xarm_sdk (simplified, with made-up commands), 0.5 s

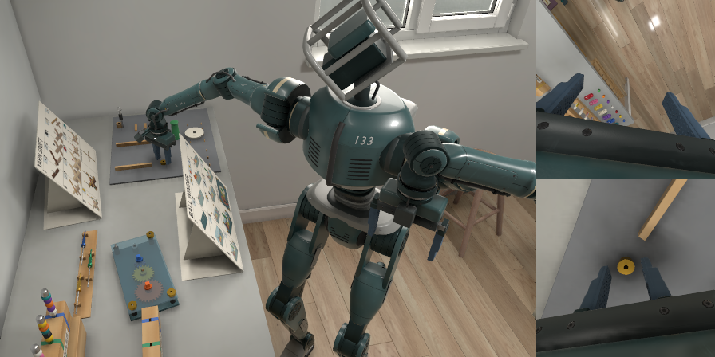R 40 -750 815, 0 0 -100, 2 -100 0, 43. L 358 260 1249, 0 0 -100, -4 100 0, 110. Base. Camera 1054 414 1932, -65 -43 -63, -57 82 2
right.set_servo_cartesian([40.1, -750.0, 815.2, 179.9, 0.0, 1.1])
right.set_gripper_position(330)
left.set_servo_cartesian([358.2, 260.2, 1248.7, 179.9, 0.0, -177.7])
left.set_gripper_position(850)
base.move(0.0, 0.0, 0.0)

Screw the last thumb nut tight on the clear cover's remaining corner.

right.set_servo_cartesian([40.7, -750.0, 803.4, 179.9, 0.0, 1.1])
left.set_servo_cartesian([358.3, 260.0, 1248.7, 179.9, 0.0, -177.7])
